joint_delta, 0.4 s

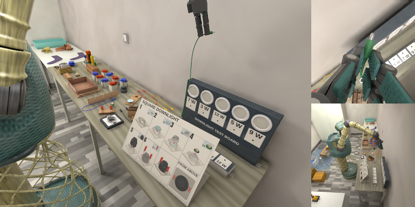R joints 157 -8 -22 87 25 -51 25, 841 -334 583, 41 -5 -91, -71 -65 -29, 11. Torso joints 680. Base. Camera 203 -853 685, 51 68 -53, 81 -58 4

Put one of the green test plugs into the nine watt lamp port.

R447505448543580578617489 B500500500
